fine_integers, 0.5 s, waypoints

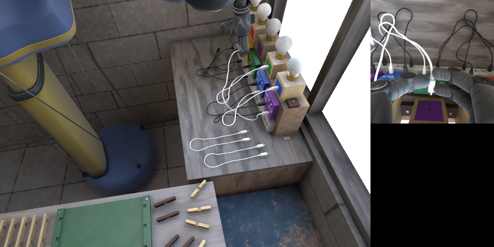R 761 -314 1002, 7 -2 -100, 25 97 0, 4, tips 0 -15 158, 15 9 159, -15 13 159. Camera 297 -1047 1683, 14 57 -81, 93 -36 -10
76127,-31434,100214,3866,30483,-177,390,0,-1534,15827,1517,865,15932,-1517,1347,15906

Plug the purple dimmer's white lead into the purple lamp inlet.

79275,-32295,99548,3764,30382,-164,0,0,238,14703,1517,-545,15117,-1517,34,15214
